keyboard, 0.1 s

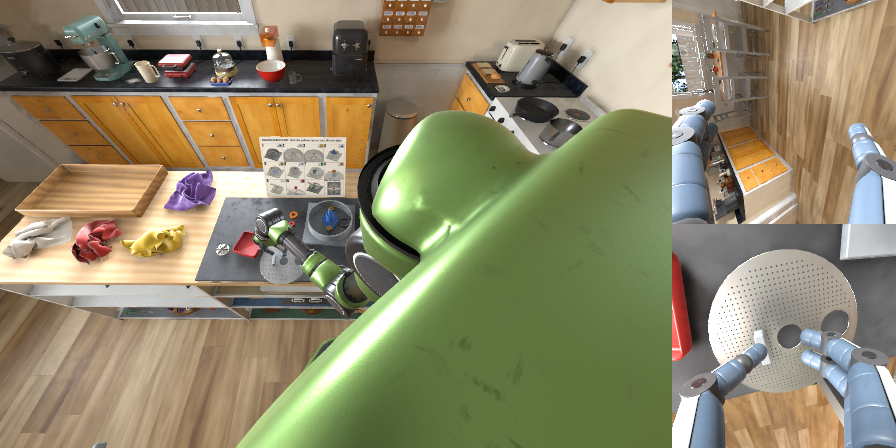R -247 851 432, 18 98 -1, 98 -18 -6, 33, tips 0 -25 145, 12 25 146, -12 25 146. L -543 656 -179, -82 57 9, 57 82 -6, 126, tips 0 75 145, 12 -74 147, -12 -74 147. Base. Head -54 56. Camera 922, 0 83 56, 100 0 0

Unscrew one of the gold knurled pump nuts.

R> d15 r5 w9 e4 j1
